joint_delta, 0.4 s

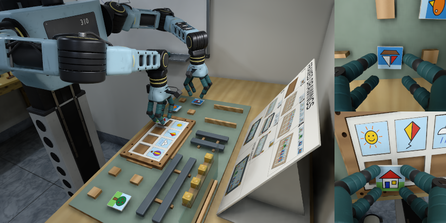R joints 87 -4 -107 91 -93 74 12, 337 101 56, -1 -2 -100, -10 -100 2, 26, tips 19 -21 131, 19 21 131, -19 21 131, -19 -21 131. L joints 51 75 -66 118 75 -83 38, 396 318 67, -1 0 -100, -100 6 1, 34, tips 19 25 131, 19 -26 131, -19 -25 131, -19 25 131. Torso joints 699. Base. Camera 720 -497 492, -44 74 -50, 88 47 -9

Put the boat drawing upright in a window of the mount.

R489468501460496493445485t500510497i500485495m500484494r500516494 L500500500500500501500501t500500501i500500500m500500500r500500500 B500500500
